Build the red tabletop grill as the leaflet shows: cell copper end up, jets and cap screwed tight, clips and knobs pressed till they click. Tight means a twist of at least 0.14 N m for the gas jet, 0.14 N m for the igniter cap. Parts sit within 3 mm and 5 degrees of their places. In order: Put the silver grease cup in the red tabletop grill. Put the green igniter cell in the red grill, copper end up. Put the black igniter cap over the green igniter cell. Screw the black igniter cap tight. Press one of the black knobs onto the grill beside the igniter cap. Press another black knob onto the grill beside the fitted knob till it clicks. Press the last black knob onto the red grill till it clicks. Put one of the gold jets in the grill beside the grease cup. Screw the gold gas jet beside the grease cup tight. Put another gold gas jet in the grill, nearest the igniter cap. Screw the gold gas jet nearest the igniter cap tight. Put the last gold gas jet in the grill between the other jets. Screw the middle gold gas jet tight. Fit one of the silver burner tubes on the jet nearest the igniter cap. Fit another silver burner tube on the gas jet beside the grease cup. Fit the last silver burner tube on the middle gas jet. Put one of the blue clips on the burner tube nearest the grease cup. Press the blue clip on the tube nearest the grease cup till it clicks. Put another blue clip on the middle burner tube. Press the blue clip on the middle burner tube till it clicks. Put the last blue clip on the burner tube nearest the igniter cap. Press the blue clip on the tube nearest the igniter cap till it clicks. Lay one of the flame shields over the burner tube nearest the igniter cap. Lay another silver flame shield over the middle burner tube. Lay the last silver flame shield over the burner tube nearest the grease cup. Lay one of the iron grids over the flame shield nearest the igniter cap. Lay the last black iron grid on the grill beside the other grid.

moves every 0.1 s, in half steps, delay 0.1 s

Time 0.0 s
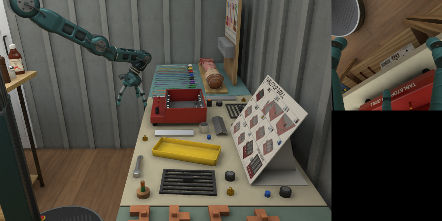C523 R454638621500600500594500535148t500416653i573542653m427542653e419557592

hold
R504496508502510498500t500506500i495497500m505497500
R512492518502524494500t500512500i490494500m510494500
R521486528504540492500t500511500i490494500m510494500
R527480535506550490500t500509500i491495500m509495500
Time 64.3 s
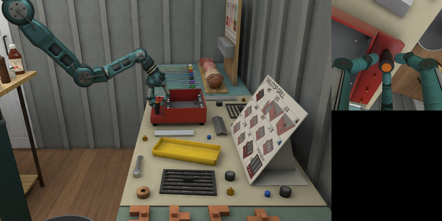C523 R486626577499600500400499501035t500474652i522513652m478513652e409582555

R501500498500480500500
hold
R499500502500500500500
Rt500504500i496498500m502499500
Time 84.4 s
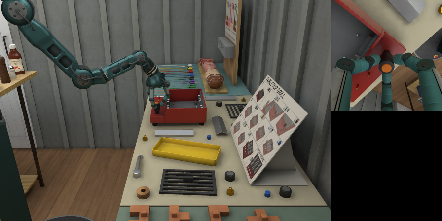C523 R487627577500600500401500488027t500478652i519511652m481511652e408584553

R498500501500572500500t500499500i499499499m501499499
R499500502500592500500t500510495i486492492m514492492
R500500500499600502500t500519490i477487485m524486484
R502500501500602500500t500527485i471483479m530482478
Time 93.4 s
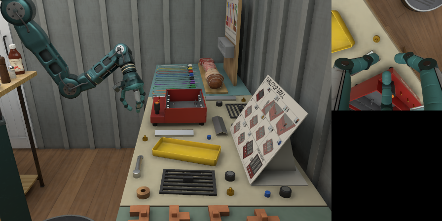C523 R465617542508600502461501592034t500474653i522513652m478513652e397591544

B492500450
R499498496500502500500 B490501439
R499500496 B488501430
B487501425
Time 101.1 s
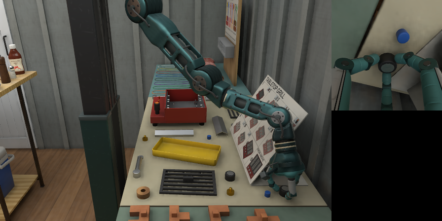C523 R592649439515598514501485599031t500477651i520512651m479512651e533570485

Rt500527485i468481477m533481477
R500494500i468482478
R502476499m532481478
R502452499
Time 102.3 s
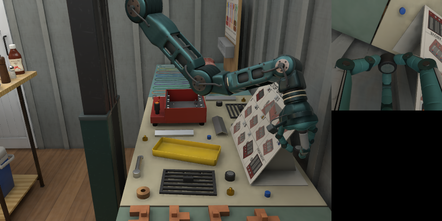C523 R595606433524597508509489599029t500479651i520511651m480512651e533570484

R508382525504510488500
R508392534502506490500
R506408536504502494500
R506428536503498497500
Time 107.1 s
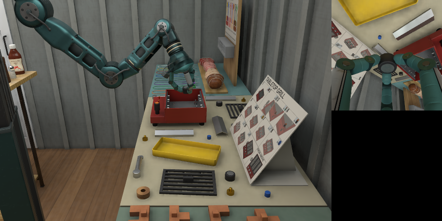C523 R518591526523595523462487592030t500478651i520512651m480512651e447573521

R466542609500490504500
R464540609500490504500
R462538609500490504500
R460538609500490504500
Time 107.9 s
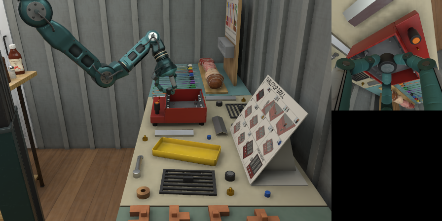C523 R502607571515596524451487586030t500478651i520512651m480512651e434579542

R448536601500494504500t500517492i478488488m522486487
R448538591498496508500i478488488m522486487
R453544575496498510500t500518491i477488487m524485486
R467552549496502510500t500521489i474486484m526484483
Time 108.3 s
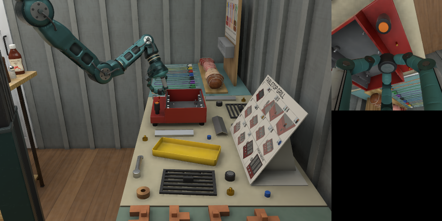C523 R491615591510597523449486585029t500478651i520512651m480512651e429578551

R482558526496506508500t500522489i473485483m528483482
R494552508t500523488i471484482m529482480
R500542502500502502500m529482480
R500524498i471484482m529482480
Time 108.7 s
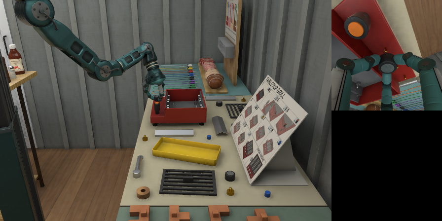C523 R487628596506598520452486586029t500478651i520511651m480512651e428577555

hold
hold
hold
R500504498498500496500
R500508496498500494500
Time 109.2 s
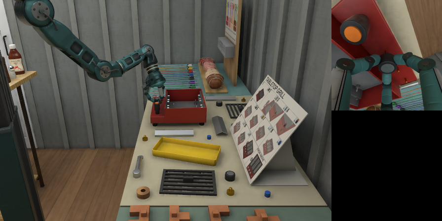C523 R487629596506598520452485586029t500478651i520511651m480512651e428577555

R498510498498500494500
R498512498
R498514500
R500512500
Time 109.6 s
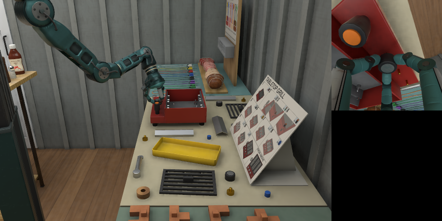C523 R487631596510598519451488586029t500478651i520511651m480512651e426578554

R502506500
hold
hold
hold
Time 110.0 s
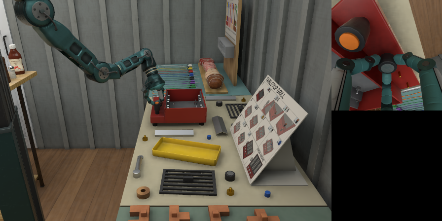C523 R487632596509598519451488587029t500478651i520511651m480512651e426578554

R500510500
R500520500
R500522500
R500520500
R498522500
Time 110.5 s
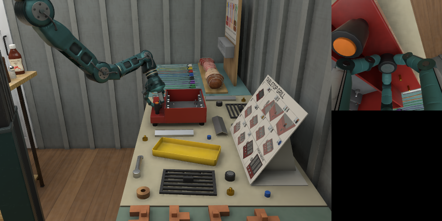C523 R487635596510598519451488587029t500478651i520511651m480512651e426578554

R498528500
Rt500524487i470484481m530481479
Ri470482480
Rt500525486i469482479m532481478
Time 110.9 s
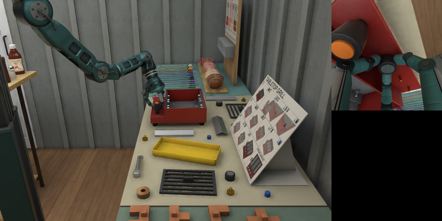C523 R487636596511598519451488587029t500479651i520511650m480512651e426578555

hold
R500512500
R500500500
R500492500
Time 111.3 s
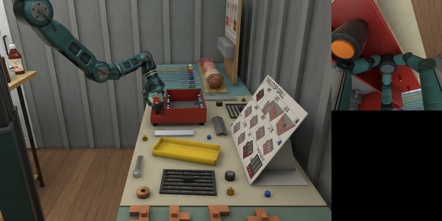C523 R487635596510598519451488587029t500479651i519511650m479512651e426578555

R500486498i468482478m533481477
Rt500520490i474485484m527484484
hold
Rt500523488i471483481m529483481
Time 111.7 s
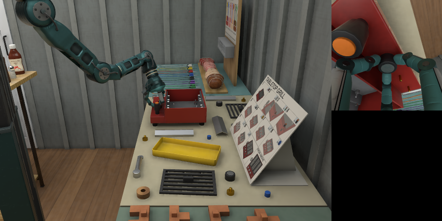C523 R487635596509598518451488587029t500478651i520511651m480512651e426579554

Rt500525486i469482478m532482478
hold
Rt500524487i470482479m531482479
Rt500518491i476486486m524486486
R498492498t500506497i491495496m509495496
R498496498t500499500i501500500m499500500
Rt500499500
Rt500499500i501501500m499501500
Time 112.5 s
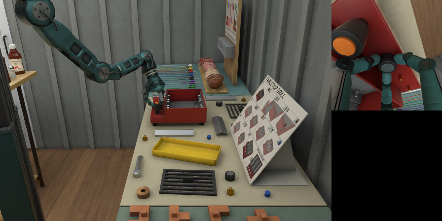C523 R487635596510598519451488587033t500477651i522513652m478512652e426578554

Rt500498500m498501500
R498500500t500497499i501501499m498501499
R500482500t500498500
R500458500t500499500m499501500
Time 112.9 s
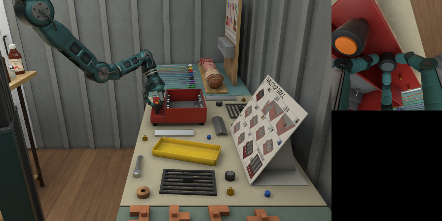C523 R487634596510598519451488587036t500475651i523513652m477513652e426578554

R504434500500496500500t500498501i501501501
R506422494502492498500t500498501i502501501m498501501
R515428460502488498500t500497501
R519444422502484498500
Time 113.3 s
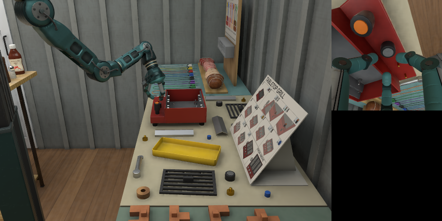C523 R488620595510597520448488585040t500472652i525514652m475514652e427578553

R516468396500486500500i501501500
R506488384500490500500
R494504382
R484510382498498502500
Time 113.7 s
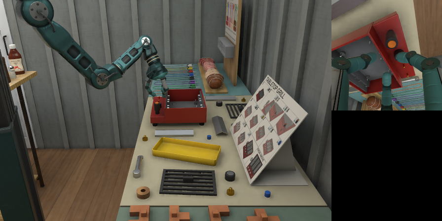C523 R491614577509597521441488580043t500471652i526515652m474515652e426583544

R476512386496500504500
R472510387494502504500
R472510395494502504500
R472508403496502504500
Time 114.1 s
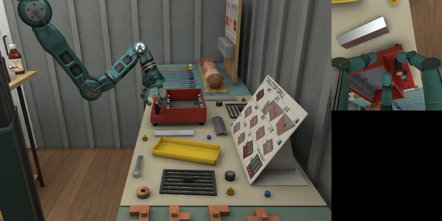C523 R486616549507598519441488580043t500471652i526515652m474515652e418591529

R474506415496502502500
R475504432496504502500
R485502462
hold
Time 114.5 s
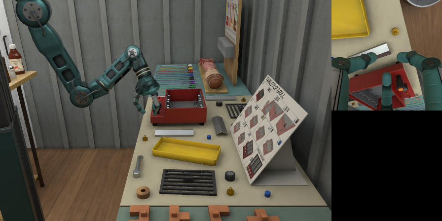C523 R480617533506598517443489581043t500471652i526515652m474515652e413594523

hold
hold
hold
hold
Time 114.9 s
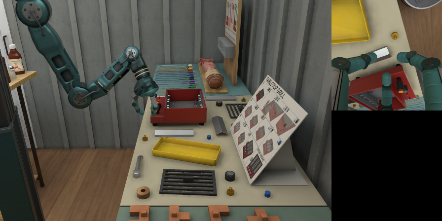C523 R480617532505598517443489582043t500471652i526515652m474515652e413594523

B505500497
B515500492
B526500486
B536499480
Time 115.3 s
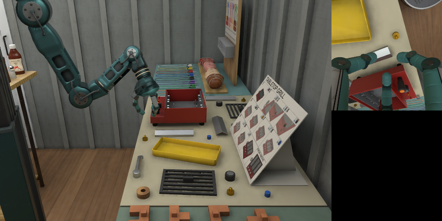C523 R483617532506598517444490582043t500471652i526515652m474515652e419594524

B545499475
R506502500 B554499471
B560498468
B565498463
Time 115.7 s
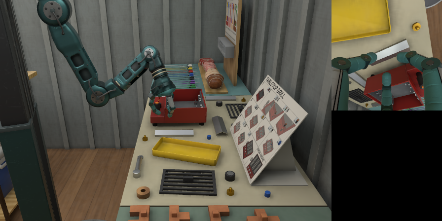C523 R501617530507598516450489586043t500471652i526515652m474515652e433594526

R502502498 B568498463
B570498462
B570497460
B569497461
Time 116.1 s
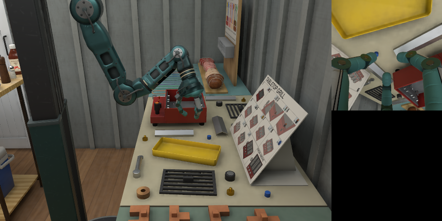C523 R533617523509598515461489591043t500471652i526515652m474515652e469594527

B565498465
B560498469
B553498471
B545499475
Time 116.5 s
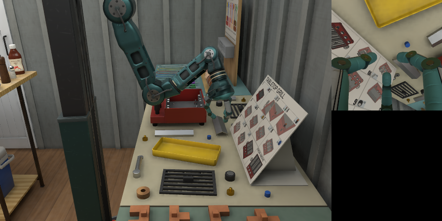C523 R556617515510598514469489595043t500471652i526515652m474515652e489594525

R496498501 B536499482
B526499486
B515500492
hold
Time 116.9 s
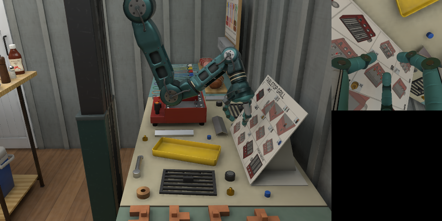C523 R572618508511598514475489596043t500471652i526515652m474515652e505594523

hold
hold
hold
hold
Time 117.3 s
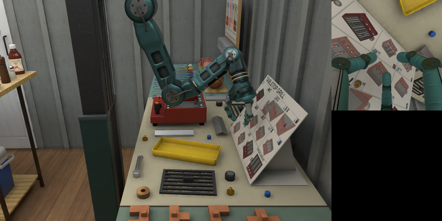C523 R572617508511598514475489596043t500471652i526515652m474515652e506594523

hold
hold
hold
R486508471498500501500t500498500i502501500m498501500
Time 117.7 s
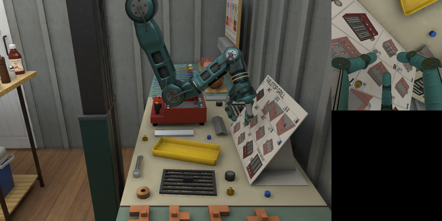C523 R573617508511598514475489596043t500471652i526515652m474515652e506594523

R477520440495500504500t500495500i504502500m496502500
R467528414494500506500
R462532399492502507500
R455536393492502507500
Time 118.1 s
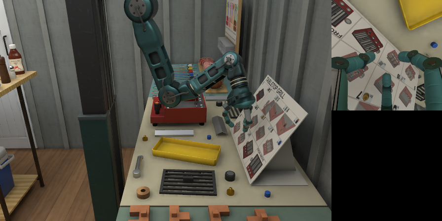C523 R567621494508599511476492597051t500466652i529517652m471517652e502595519

R455536393489500506500
R455534397489500506500
R458534405489500506500
R466536421491500505500
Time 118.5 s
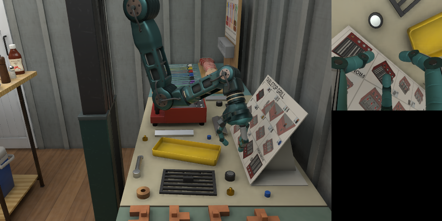C523 R559628475504600506476495597052t500466652i530517652m471517652e498595516

R474536439491500505500
R485538465
R493536486
R497522497
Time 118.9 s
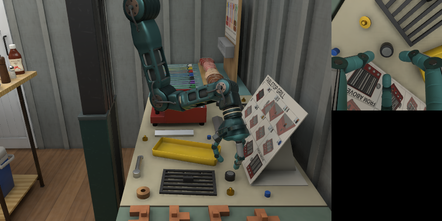C523 R553637461500600501476499597052t500466652i530517652m471517652e496596514

hold
hold
R501524504
R502544506498500501500
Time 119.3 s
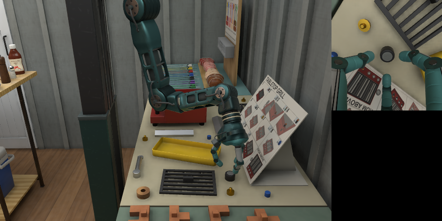C523 R553639461500600500477500597052t500466652i530517652m471517652e495596515

R499546504
R501534502
R500524500
R500518500
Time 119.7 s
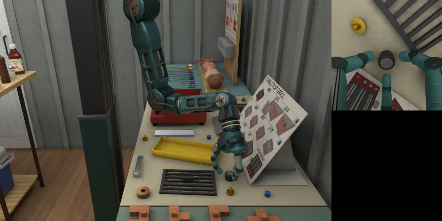C523 R553647462500600500476500597052t500466652i530517652m471517652e494596515

hold
hold
hold
R500500500
Rt500502500i498499500m502499500
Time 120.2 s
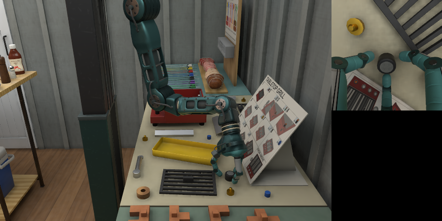C523 R553649462500600500476500597052t500466652i530517652m471517652e494596516

Rt500508500i493496500m507496500
Rt500512500i490494500m510494500
Rt500506500i496498500m504498500
Rt500508497i490494496m510494496
Rt500517492i478487488m522487488
